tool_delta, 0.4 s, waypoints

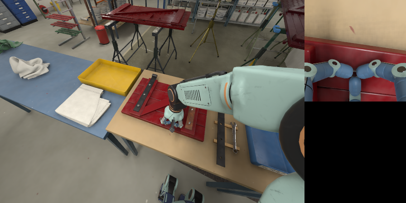R 104 559 257, 0 100 -1, -73 1 68, 8, tips 0 -13 132, 9 5 132, -11 6 132. Base. Camera 582, 0 81 58, 100 0 0

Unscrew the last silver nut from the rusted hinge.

R500500501500500500536t500478502i520512501m481512501 B500500500
